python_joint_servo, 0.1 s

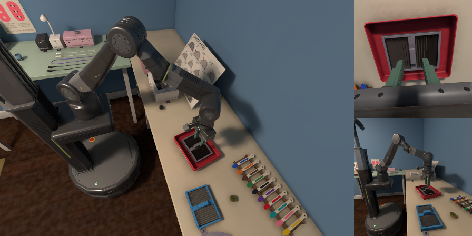R joints 35 54 57 0 69 -43, 546 -419 87, 0 0 -100, -14 99 0, 36. Torso joints 411. Base. Camera 255 -737 749, 28 56 -78, 93 -37 7
arm.servo_j([0.610, 0.941, 0.991, 0.002, 1.208, -0.756])
arm.gripper.move(0.036)
torso.move(0.411)
base.move(0.000, 0.000, 0.000)

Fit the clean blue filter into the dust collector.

arm.servo_j([0.611, 0.936, 0.986, 0.002, 1.219, -0.756])
